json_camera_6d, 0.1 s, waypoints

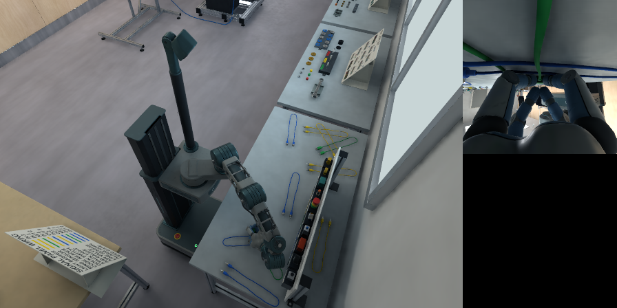R 115 381 1406, -26 -27 93, -81 -46 -36, 11, tips 0 -20 157, 20 0 157, 0 11 153, -12 0 153. Base. Camera 1385, -1 -59 -81
{"arm": {"position": [0.115, 0.381, 1.406], "rotation": [-0.525, 0.846, 0.094, -0.810, -0.463, -0.360], "gripper": 0.011, "thumb": [0.000, -0.020, 0.157], "index": [0.020, 0.000, 0.157], "middle": [0.000, 0.011, 0.153], "ring": [-0.012, 0.000, 0.153]}, "base": [0.000, 0.000, 0.000]}

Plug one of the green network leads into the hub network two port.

{"arm": {"position": [0.115, 0.382, 1.407], "rotation": [-0.522, 0.848, 0.094, -0.812, -0.460, -0.358], "gripper": 0.000, "thumb": [0.000, -0.011, 0.154], "index": [0.008, 0.000, 0.151], "middle": [0.000, 0.007, 0.151], "ring": [-0.008, 0.000, 0.151]}, "base": [0.000, 0.000, 0.001]}
